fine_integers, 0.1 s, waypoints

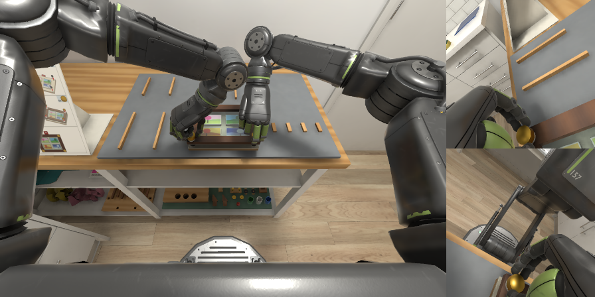R 423 -99 77, -1 -1 -100, -100 8 1, 20, tips 15 29 124, 24 64 125, 6 65 125, -10 40 65, -21 39 59. L 423 94 75, -1 1 -100, 17 -99 -1, 21, tips 14 -27 124, 24 -62 126, 6 -64 125, -10 -40 66, -21 -39 59. Base. Head 0 54. Camera 96 0 455, 59 0 -81, 0 -100 0
42294,-9893,7666,21172,-23046,1,1979,1549,2929,12420,2386,6354,12532,640,6463,12515,-960,4032,6548,-2120,3903,5902,42298,9415,7483,-31226,-2682,134,2118,1447,-2719,12432,2397,-6243,12584,649,-6430,12525,-958,-4041,6601,-2150,-3934,5910,0,0,0,-25,9422

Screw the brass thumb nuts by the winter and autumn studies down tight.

42330,-9908,7639,21109,-23085,81,352,1645,4945,11743,2283,5468,12237,560,5645,12166,-961,4032,6295,-2020,3903,5602,42348,9323,7497,-31265,-2587,180,316,1647,-4519,11932,2297,-5543,12284,549,-5530,12225,-958,-4041,6301,-2050,-3934,5610,83,0,-2,-1,9415
